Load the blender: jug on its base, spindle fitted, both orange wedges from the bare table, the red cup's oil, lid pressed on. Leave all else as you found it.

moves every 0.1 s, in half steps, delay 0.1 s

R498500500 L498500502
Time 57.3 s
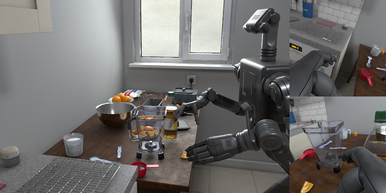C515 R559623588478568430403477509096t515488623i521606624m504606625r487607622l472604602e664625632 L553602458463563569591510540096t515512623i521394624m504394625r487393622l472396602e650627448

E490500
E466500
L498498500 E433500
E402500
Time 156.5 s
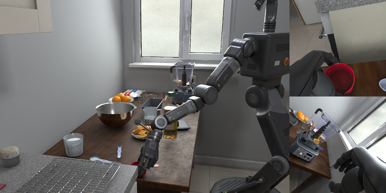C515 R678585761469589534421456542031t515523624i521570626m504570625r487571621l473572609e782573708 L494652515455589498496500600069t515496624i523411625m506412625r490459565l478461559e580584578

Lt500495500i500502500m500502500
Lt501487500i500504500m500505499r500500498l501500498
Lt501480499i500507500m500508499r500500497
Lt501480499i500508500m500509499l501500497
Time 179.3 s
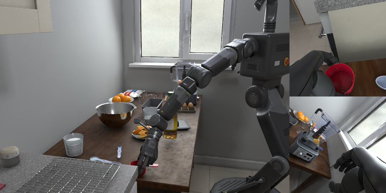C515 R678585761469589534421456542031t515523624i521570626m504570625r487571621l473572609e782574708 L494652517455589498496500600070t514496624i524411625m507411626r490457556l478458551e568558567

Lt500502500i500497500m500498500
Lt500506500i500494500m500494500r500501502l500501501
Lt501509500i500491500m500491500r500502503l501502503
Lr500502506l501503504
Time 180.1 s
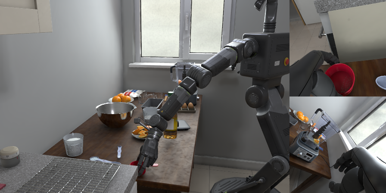C515 R678585761469589534421456542031t515523624i521570626m504570625r487571621l473572609e782574708 L494652517455589498496500600090t515506624i524401625m507401626r490459562l479461557e568558567

Lr500500502
Lr500500502l500500502
L502498504r500500502
L502494504
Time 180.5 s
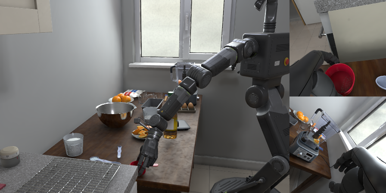C515 R678585761469589534421456542031t515523624i521570626m504570625r487571621l473572609e782574708 L494652518455589498496500600090t515506624i524401625m507401626r490459565l478461559e568558567

L501474502r500501501
L503450503r500501501
L508424503
L509408509501502497500t500495500i500504500m499503500
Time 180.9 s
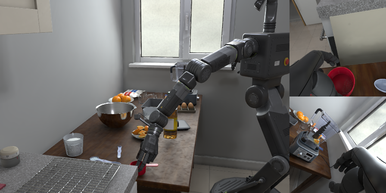C515 R678585761469589534421456542031t515523624i521570626m504570625r487571621l473572609e782573708 L495643518455589498496500600090t515506624i524401625m507401626r490460566l478461560e566545563

L500406533499508494500t500490500i500509500m499508500
L493422561497516488500t500487500i500512500m500511500
L482446585493522485500t500487500i500512500m500512500
L475466599492526484500t500487500i500512500m500512500
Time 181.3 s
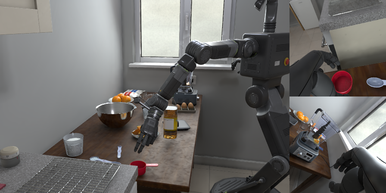C515 R678585761469589534421456542031t515523624i521570626m504570625r487571621l473572609e782573708 L493627529461592500506503600065t515493624i524413625m506412626r490460566l478461560e565526562

L472476606492528484500t500488500i500512500m500512500
L470478606492530484500t500490500i500512500m500512500
L472478606492530484500t500491500i500507500m500511500
L474478607492528482500t500498500i500505500m500506500
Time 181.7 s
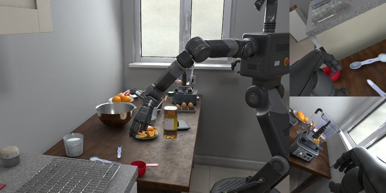C515 R678585761470589534420456542031t515523624i521570626m504570625r487571621l473572609e782574708 L488622551473596501528507596037t515479624i524428625m506427626r490460566l478461560e565525563

L472478607492528482500t500498500i500503500m500504500
L472478606492528484500t500501500i500501500
L472478607492530484500t500495499i499503499m500504499r500500499l501500499
L477480608491530484500t500498500i500501500m500500499r499500500l501500500
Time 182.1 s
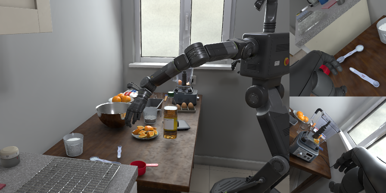C515 R678585761469589534420456542031t515523624i521570626m504570625r487571621l473572609e782574708 L482618574487599499548507587032t515478624i524430625m506432625r490460566l478461559e563534565

L481480608491530486500t500496499i500502499m500501499r499500500
L487482610492530488500t501491499i500505500m500503499r500500498l500500498
L496484610492530488500t500498500i500501500m500501500r501500500l500500501
L505488610491530491500t500494499i500502500m500502500r500500499l500500499
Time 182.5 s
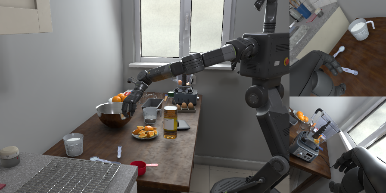C515 R678585761469589534421456542031t515523624i521570626m504570625r487571621l473572609e782574708 L480614597496600495567506574021t516471623i524434625m506434624r490460565l479461558e560545573

L517492609492532493500t499505501i500497500m500497501r500500501l500500501
L529496606492532497500r500500501e491514528
L542502602491530500500
L554506594493528503500
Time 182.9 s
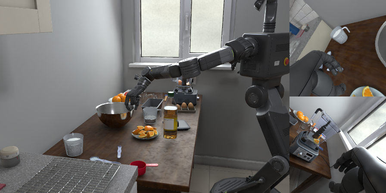C515 R678585762470589534420456542031t515523624i521570626m504570625r487571621l473572609e782573708 L485614619497599489582508556028t515475624i524432625m506432625r490460566l478461559e558550580

L571510586494528505500
L579514576495526509500
L586518568496524511500
L590520557497522512500
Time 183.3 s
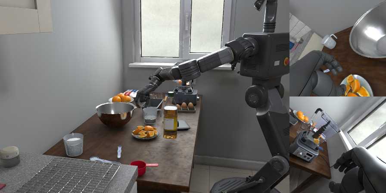C515 R678585762469589534421456542031t515523624i521570626m504570625r487571621l473572609e782574708 L501617636489598486591516538029t515475624i524431625m506431625r490460566l478461559e559554581

L595522549499520516500
L601526542499516516500
L603528536499516518500
L603530532499516518500e511538515
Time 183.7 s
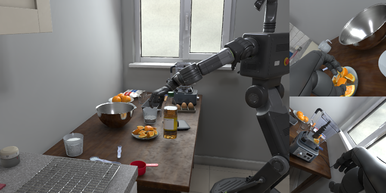C515 R678585762469589534421456542031t515523624i521570626m504570625r487571621l473572609e782574708 L522622645474596487592528525029t515475624i524431625m506431625r490460566l478461559e561560582

L602530530501514517500
L599528529501514517500
L596528526501514517500
L585524522501512517500
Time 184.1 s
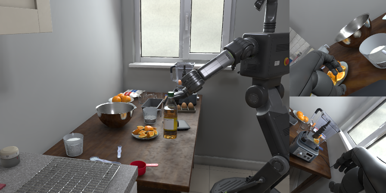C515 R678585762469589534421456542031t515523624i521570626m504570625r487571621l473572609e782574708 L544628652460591492590541515029t515475624i524431625m506431625r490460566l478461559e565571587

L566518518500508513500
L544514515499506507500e512526521
L521508508499504503500
hold
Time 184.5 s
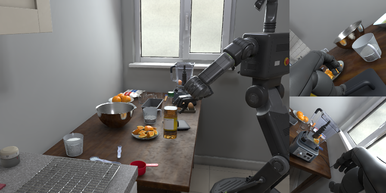C515 R678585762469589534421456542031t515523624i521570626m504570625r487571621l473572609e782573708 L554631654453588494588547511029t515475624i524431625m506431625r490460566l478461559e569578591

hold
hold
hold
hold
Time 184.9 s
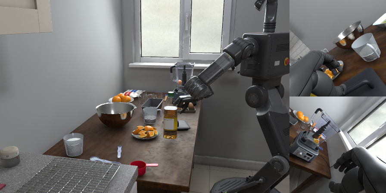C515 R678585762469589534421456542031t515523624i521570626m504570625r487571621l473572609e782574708 L554631654454588494588547511029t515475624i524431625m506431625r490460566l478461559e569578591

L497502499
hold
hold
L498502501
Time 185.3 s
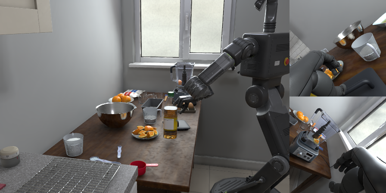C515 R678585762469589534421456542031t515523624i521570626m504570625r487571621l473572609e782574708 L554631654454588494588547511029t515475624i524431625m506431625r490460566l478461559e569578591

L496514500502500495500
L492530502502500490500
L491544500
L494552501
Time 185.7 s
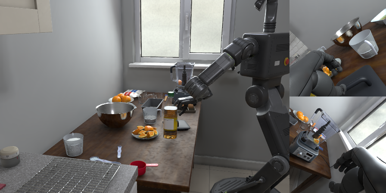C515 R678585762469589534421456542031t515523624i521570626m504570625r487571621l473572609e782574708 L553637654457590495590543511029t515475624i524431625m506431625r490460566l478461559e570579590

L494548501
L496538500
L497522499
hold
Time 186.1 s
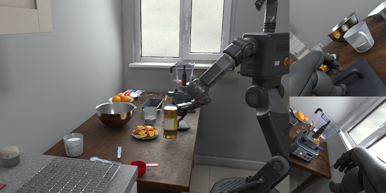C515 R678585762469589534421456542031t515523624i521570626m504570625r487571621l473572609e782574708 L552646654457590495590543511029t515475624i524431625m506431625r490460566l478461559e572582591

L498500501
Lt500497500i500501500m500503500
Lt500494500i500504500m500505500
Lm500505500
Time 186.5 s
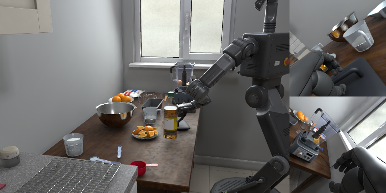C515 R678585762469589534421456542031t515523624i521570626m504570625r487571621l473572609e782574708 L552646654457590495590543511024t515473624i524433625m506434625r490460566l478461559e572582591

Lt500495500i500504500m500505500
Lt500496500i500504500m500505500
Lt500496500i500504500m500505500
Lt500496500i500504500m500505500
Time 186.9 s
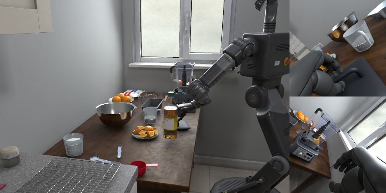C515 R678585762469589534421456542031t515523624i521570626m504570625r487571621l473572609e782574708 L552646654457590495590543511013t515467624i524438625m506440625r490460566l478461559e572582591

Lt500496500i500504500m500501500
Lt500501500i500504501
Li500504500
Lt501493498i499502499m500505498
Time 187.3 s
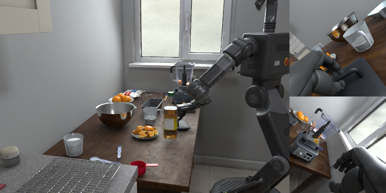C515 R678585762469589534421456542031t515523624i521570626m504570625r487571621l473572609e782574708 L552646654457590495590543511011t515467625i524441626m506440626r490460566l478461559e572582591

Lt501486496i499504497m500508497r500500497l501500498
Lt502481494i498507497m499509496
Lr500500497l501500497
Lr500500497
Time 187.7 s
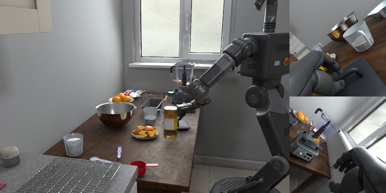C515 R678585762469589534421456542031t515523624i521570626m504570625r487571621l473572609e782574708 L552646654457590495590543511008t515464624i523442625m506442625r490460563l479461557e572582591

Lr500500497l501500497
Lr500500497
hold
Lt501484494r500499497l500500498
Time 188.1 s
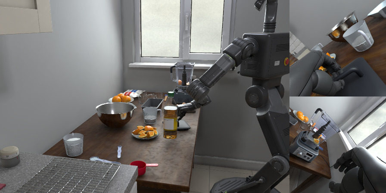C515 R678585762469589534421456542031t515523624i521570626m504570625r487571621l473572609e782574708 L552646654457590495590543511008t515464624i523441625m506442625r491460560l480461554e572582591

L501498502
hold
Lr499499498l500499499
hold
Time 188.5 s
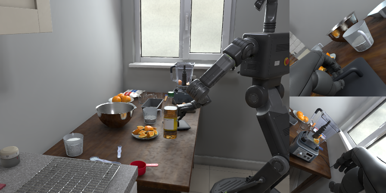C515 R678585762469589534421456542031t515523624i521570626m504570625r487571621l473572609e782574708 L552646654457590495590543511007t515464624i523441625m506442625r490459557l479460553e572582591

hold
L501476502r500498499l500499499e488486499
L500454504499502498500
L501438513499506498500
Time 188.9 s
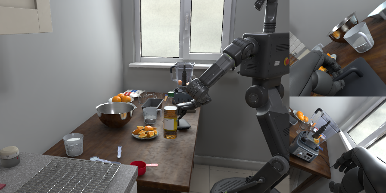C515 R678585762469589534421456542031t515523624i521570626m504570625r487571621l473572609e782573708 L552641655458590495590543511007t515464624i523441625m506442625r490458556l478459551e570579591

L507428525500512500500
L513422542500522500500
L516418559500532500500
L519418566500536500500e476472515
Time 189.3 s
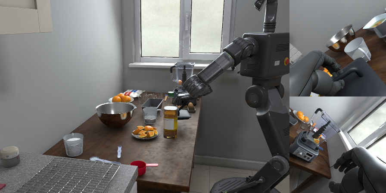C515 R678585762469589534421456542031t515523624i521570626m504570625r487571621l473572609e782573708 L554625663458591502591542497007t515464624i523441625m506442625r490457556l478459551e566575592

L521418570500538500500e476472520
L521420570500538500500e476472520
L518420569500538500500
L518420569502538499500
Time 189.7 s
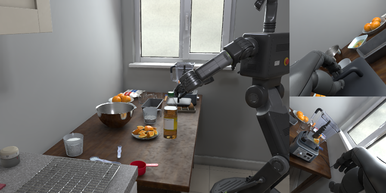C515 R678585762469589534421456542031t515523624i521570626m504570625r487571621l473572609e782574708 L559608679460591513586542471007t515464624i523441625m506442625r490457556l478459551e561569596

L520420568502538499500t500484494l500499500
L520420568500538500500
L518418569500538500500e480468529
L518418567502536499500e481464531
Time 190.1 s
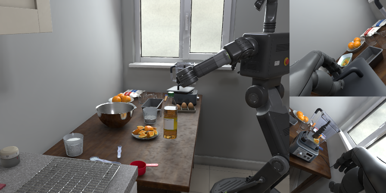C515 R678585762469589534421456542031t515523624i521570626m504570625r487571621l473572609e782574708 L564591694465591524575542448007t514464624i523442625m506442625r490457556l478458551e558563602

L520420568502536499500e482464533
L519420570502538499500
L517420571500538500500
L518424573503538501500
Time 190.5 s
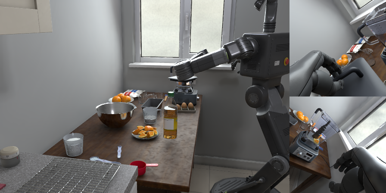C515 R678585762469589534421456542031t515523624i521570626m504570625r487571621l473572609e782574708 L568574710473591532558542430007t514464624i523442625m506442625r490457556l478458551e554556610

L519430575502538499500
L517434580502538499500
L515440585502536499500
L516448592502536499500
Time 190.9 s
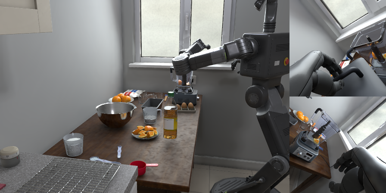C515 R678585762469589534421456542031t515523624i521570626m504570625r487571621l473572609e782574708 L573560727484591539536542417007t514464624i523442625m506442625r490457556l478458551e553550621

L515456594500536500500
L515464599500536500500e511472572
L515472603502536499500e517472576
L513482604502534499500
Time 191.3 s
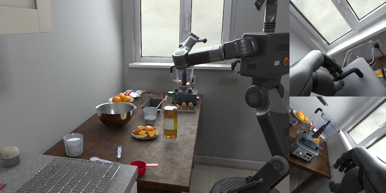C515 R678585762469589534421456542031t515523624i521570626m504570625r487571621l473572609e782573708 L577552749495591542512542410007t514464624i523442625m506442625r490457556l478458551e556544637

L512490607503532501500
L511500605503530501500
L510506603500528500500t500484494i500506498m500509496
L508514598500526500500
